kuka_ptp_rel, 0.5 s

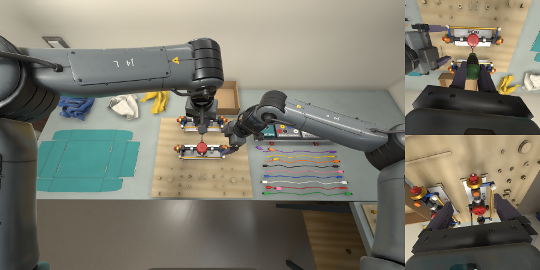R joints 82 40 -96 103 -63 1 62, 467 -103 135, 0 34 -94, -100 1 0, 94. L joints 113 7 -111 90 -72 23 163, 487 1 274, 1 0 -100, 16 99 0, 28. Torso joints 674. Base. Head 0 66. Camera 220 0 764, 41 0 -91, 0 -100 0

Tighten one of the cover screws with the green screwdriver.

L: PTP_REL {A1 4.89, A2 -1.82, A3 -7.38, A4 0.90, A5 8.48, A6 5.53, A7 -47.89}
L: GRIP(0.0)
